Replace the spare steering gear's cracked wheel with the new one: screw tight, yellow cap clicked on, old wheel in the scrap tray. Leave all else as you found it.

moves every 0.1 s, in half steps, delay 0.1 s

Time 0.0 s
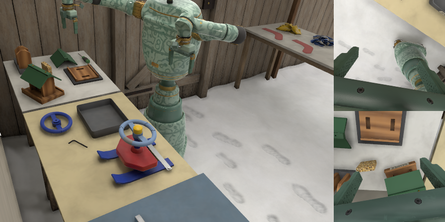C534 R361663699499600500576501435110e390626764 L526654577500600500425500566110e593616601

hold
B501501500
B503503501
L500500500 B506506503
B508509504
B511513505
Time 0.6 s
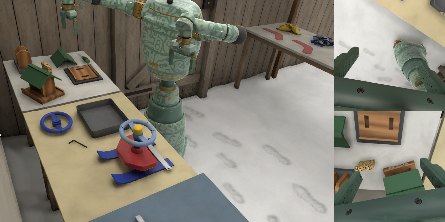C534 R361663696499600500576500435110e390626761 L527654575500600500425500566110e593616600

B514516506
R503498500 B517518507
B519521508
B521523509
B523525510
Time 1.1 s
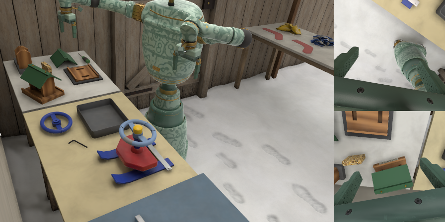C534 R364663679499600500578500437110e390626747 L532654562500600500423500564110e597616590

B525528511
B526530512
B527531512
B529532512
B530532512
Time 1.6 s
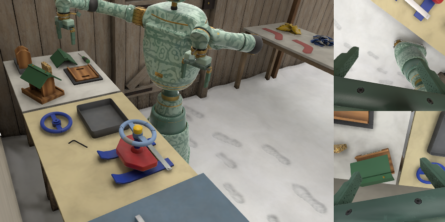C534 R368663652499600500580501440110e392626721 L542654542500600500420500561110e605616573

B530533513
L502500499 B529533513
B529533513
B529532513
B528531513
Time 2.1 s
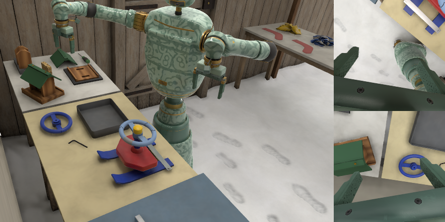C534 R375663621499600500583501444110e395626692 L554654520500600500418500557110e615616554

B527530512
B526529511
B525528510
B523526510
B521523509
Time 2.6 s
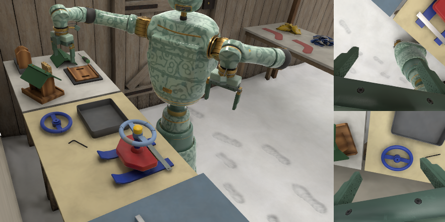C534 R382663595499600500585501448110e399626665 L565654501500600500415500553110e625616537

B519521508
B516518507
B514515506
B511512505
B509510504
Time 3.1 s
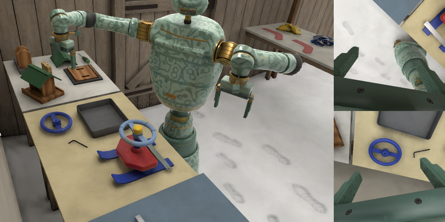C534 R387663577499600500587501450110e403626647 L572654489500600500414500551110e632616526

B506506503
B503503501
hold
hold
hold
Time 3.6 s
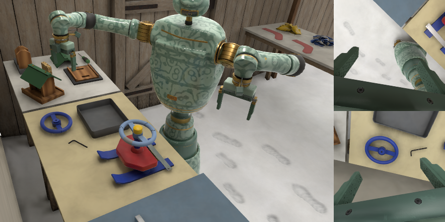C534 R388663574499600500587501451110e404626642 L574654486500600500414500550110e634616523

hold
R506500491500488500460 L494502502500500500460
R511500482500472500460 L486504505500500500460
R522500466500446500460 L473508510500502500460
R530500450500424500474 L459514512500504500486
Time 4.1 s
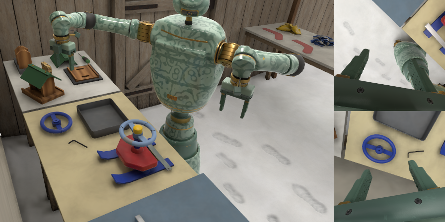C534 R390663571499600500593501464067e404625641 L572655487500600500414500550070e633615522

R536504441500410500500 L445520516
R536508441500406500500 L433524520500504500500
R534510445499404498500 L425524523
R532514449499402498500 L422524525500504503500
R530518453498402501500 L423526524500506503500
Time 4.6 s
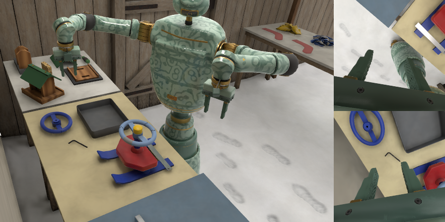C534 R399665556500600500589500545044e405623628 L555661492501600500415501553059e624613517

R528524454498402501500 L423528524
R526528458499402498500 L421526524500504500500
R524532462499402498500 L421526524500504500500
R521536467499402498500 L421526524500506503500
R519540471498404501500 L423526524500506503500
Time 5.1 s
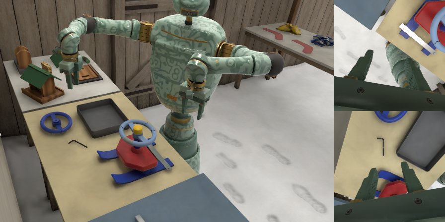C534 R406672544500600500519500598044e408623617 L534668498501600500418501557059e607611510

R517546475498404501500 L423526524
R515552479499402498500 L423526524500504500500
R511556484499402498500 L422526523500506500500
R509560488497404500500 L422526523
R507566492497404500500 L423526524500504503500
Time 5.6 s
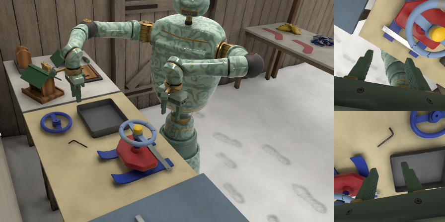C534 R409686538500600500435500576044e410627611 L514676504501600500421500561059e588613507

R503572498499402498500 L423526524500504503500
R502572499499404498500 L423526524498506501500
R500572500497406500500 L423526524
R498570501497412500500 L428524521498504501500
R501570502498414501500 L435520520500504503500
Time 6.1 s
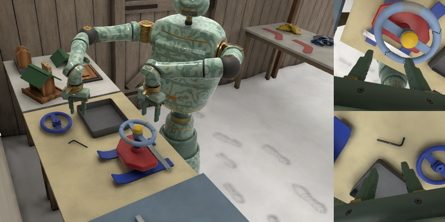C534 R410706537500600500400500498044e411635609 L494683511501600500423500564059e567617508

R503566500498416501500 L447518516501504502500
R501564502499420498500 L461514511
R501562502499426498500 L476508508
R501558502497434500500 L488502504498500501500
R500546500498450501500
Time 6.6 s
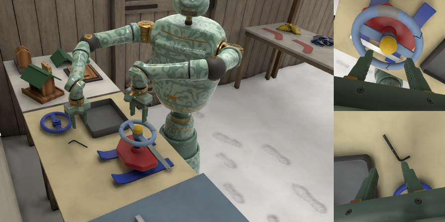C534 R410723537500600500427500432044e412643606 L482687514500600501425500566059e554621512

R500536500500468500500 L500498500
R503536500500486500500
R503534500
R501522502
R500506500
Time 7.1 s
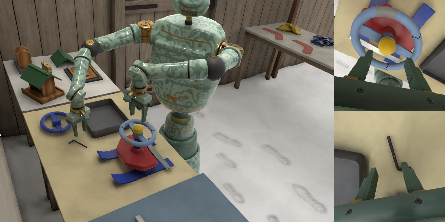C534 R410734538500600500442500418044e415649604 L482687514500600500425500566059e554621512

hold
L501500502
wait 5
R501498502 L501498502
hold
hold
hold
R505512494500496500482 L503516498500500500496
R509528486500492500500 L504534495
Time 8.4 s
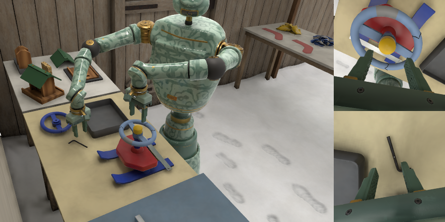C534 R410734538500600500442500419044e415649604 L482687514500600500425500566059e554621512

R513544478500492500500 L504550492
R514550475500492500500 L502556493
R510546483500494500500 L503554498
R504536492 L503542500
R502520499 L501524502
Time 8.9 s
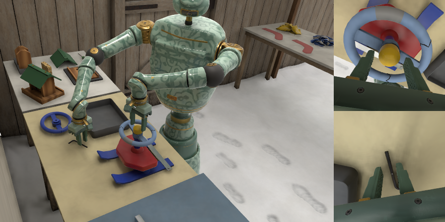C534 R413745533500600501448501415026e422657596 L483699513500600501425500566055e553629511

R500508500 L501510502
hold
hold
hold
R501500502500498500474 L500500500500500500460
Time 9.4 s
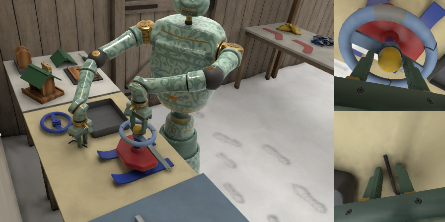C534 R413747532500600500448500415026e423659595 L483703513500600500425500566055e553631511

L500500500500500500460
L500498500500500500460
hold
R500492500 L500492500
R500476500 L500482500
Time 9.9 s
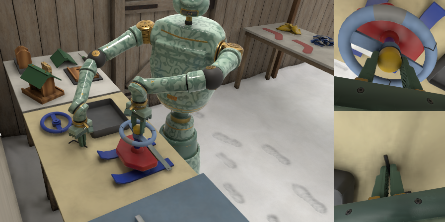C534 R413747532500600501449500414005e423659595 L483703513500600500425500566039e553631511

R500458500 L500464500
R501450502 L501450502
R501458502 L501452502
R501478502 L500468500
R500492500 L500486500
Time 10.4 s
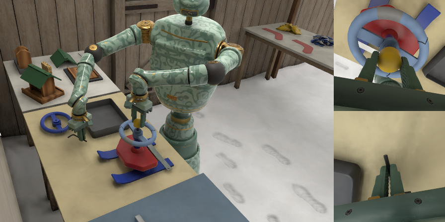C534 R413738532500600500448500414005e419653598 L483693513500600500425500566039e554625511

R500498500
hold
hold
L518500497500502500500
L538500492500506500500
L572502479500510500500
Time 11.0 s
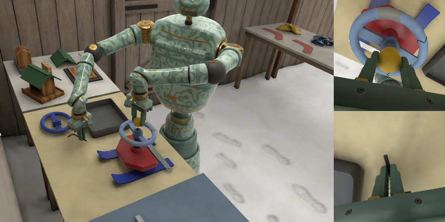C534 R413738532500600500448500414005e419652598 L484692512500600500425500566039e555624511

L602504470500514500500
L621510465500516500500
L628518465500518497500
L628530465500518497500
L624544466500520497500
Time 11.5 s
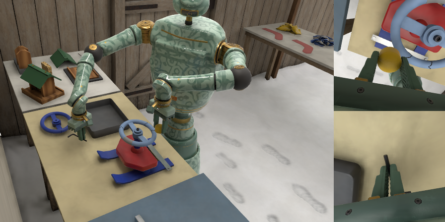C534 R413738532500600500448500414005e419652598 L510694505499600500434499575039e581626504

R501490502499504498500 L613566469500522497500
R503478500498508497500 L597586473499522498500
R503460498495516494500 L560606483499520498500
R506442498494524489500 L530618493499518498500
R514424495495532484500 L509618498500514500500e487558502
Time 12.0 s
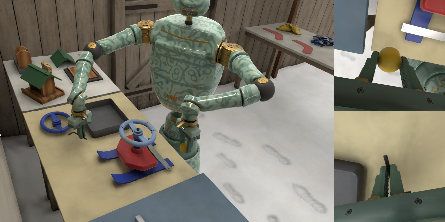C534 R413733532502600498443500418005e417650600 L536714497500600500450500586039e604638506

R521412492496538481500 L503606500498512501500
R532408486495544476500 L501590502498510501500
R543410484497546475500 L501574502498508501500
R552416479498548474500 L498556501
R559422476500548470500 L498540501500502500500
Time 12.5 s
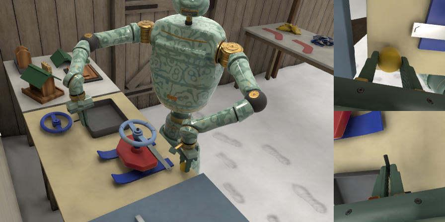C534 R420711529519598489418509444005e412641606 L537741497500600500459500591039e601652507

R570430473502548469500 L500524500
R576438471503548468500 L500510500
R582448467506546468500
R586456464508542467500 L500506500497500500520
R590464464508540467500
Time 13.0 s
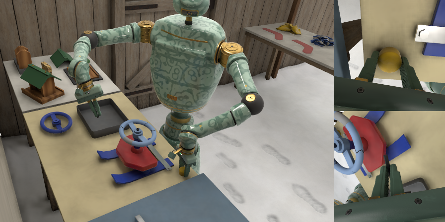C534 R439694521538590478408535484005e412640605 L537746497500600501460499592039e599656507

R588470465509540468500
R591476465510538470500
R591480465510534470500 L501496502
R588486465510530470500 L500482500
R581488468510526473500 L500466500501500502500
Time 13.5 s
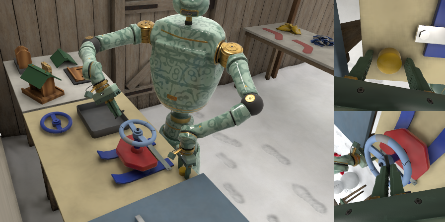C534 R463686511553579469422560519005e417644599 L537747497500600500460500592059e599656507

R564492475509520478500 L498452501502498503500
R545496484507514485500 L497442502504494505470
R527498490504508492500 L495418504508488511500
R512498496502504496500 L495394504511484519500
L495376504515480521500
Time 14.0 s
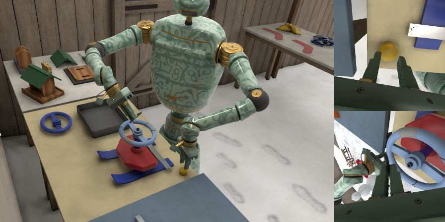C534 R478685505561571465438570535005e422649593 L536733497495600502456496590029e604649507

L491368504518476521500e550442510
L477368509521474525500e537448510
L459368515526472528500e526458508
L431384524530472530500
L404402531531470529500
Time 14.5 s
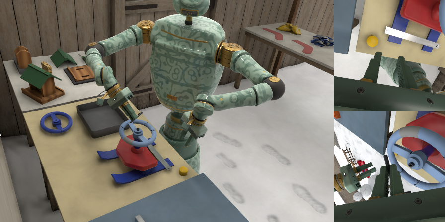C534 R479685505561571465439571536005e422649593 L532699499472595515442471576029e616636509

L381424538533472528500
L371446540533474525500
L372466542532476523500
L380478539528480521500e427514485
L410488529521486515500
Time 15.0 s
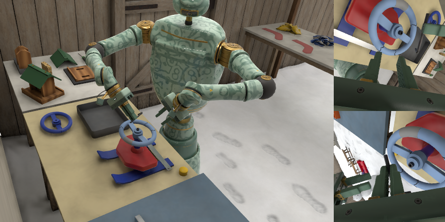C534 R479685505561571465439570536005e422649593 L502681509447579531437439547029e603635505

L443494520512492509500
L473498510506496505500
L492500503
hold
hold
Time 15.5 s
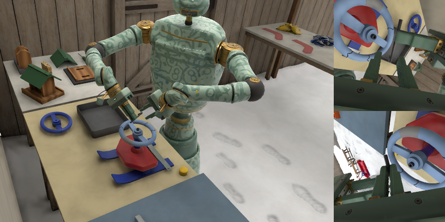C534 R479685505561571465439570535005e422649593 L488679513439571536439429535029e594637504

L493506515500498500496
L486514528503496500500
L481522534
L477526532502498499500
L483518520
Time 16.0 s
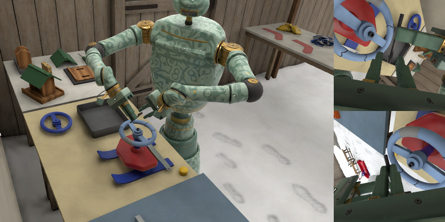C534 R479685505561571465439570536005e422649593 L486682518438570535438429533025e592638504

L493508508
hold
hold
L500498500500500500474
hold
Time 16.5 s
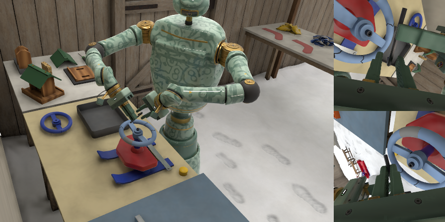C534 R479685505561571465439570535005e422649593 L484685520438570535438429533025e590639504

hold
hold
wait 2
R501500502498500501520
hold
hold
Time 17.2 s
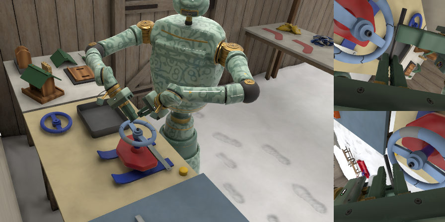C534 R479685505561571465438570535025e422649593 L484685520438570535438429533005e589639504

hold
R495492504
R484482509
R476476515498498501500 L500500500496502498500
R473478520499496506500 L500498497491504494500
R461488531496486518540 L498502491479512485500
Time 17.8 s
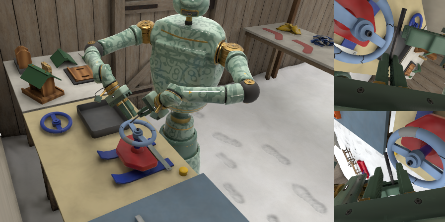C534 R476682507561571465438570535025e420647595 L484685520439571535437430534005e589639504

R441504548493470538500 L493508483464524472500
R422518563491454552500 L487514479452534456500
R409526575492440560500 L484514475445542446500
R403530581497432564500e481434531 L485512473450544445500
R400528584503426565500 L488506477459540451500
